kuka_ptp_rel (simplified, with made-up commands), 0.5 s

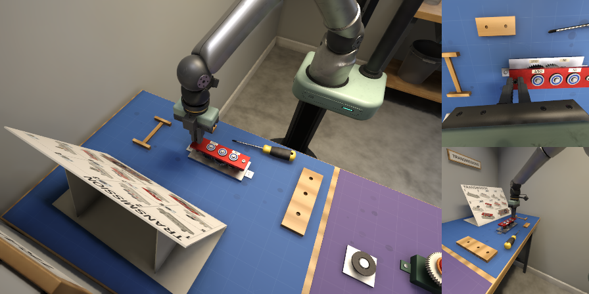R joints 29 42 3 83 -2 55 -28, 576 -270 929, 0 0 -100, -6 100 0, 9. Torso joints 523. Camera 977 -17 1496, -56 -25 -79, -45 89 5

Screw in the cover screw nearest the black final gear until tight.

PTP_REL {A1 -9.37, A2 0.72, A3 -14.80, A4 -0.09, A5 12.70, A6 0.52, A7 55.21}
GRIP(0.0)
